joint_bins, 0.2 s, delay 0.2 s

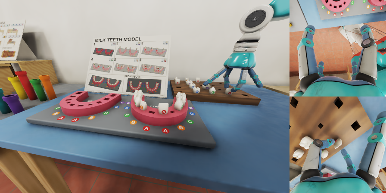R joints 40 115 -54 117 104 -65 -125, 321 -521 859, 1 0 -100, -79 62 0, 28, tips 0 -20 124, 96 0 109, 0 21 124, -93 0 111. L joints 118 48 -73 98 -59 98 -11, 391 91 1091, 0 0 -100, 0 -100 0, 126, tips 0 73 123, 73 0 123, 0 -73 123, -73 0 123. Torso joints 350. Base. Head -29 23. Camera 159 -44 976, 81 -44 -39, -48 -88 0

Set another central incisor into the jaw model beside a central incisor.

127 127 127 128 127 130 128 23 128 130 128 128 128 128 128 126 128 128 128 128 128 128 128 128 128 128 128 255 128 128 128 128 128 128 128 128 128 128 128 128 128 128 128 128 128 128
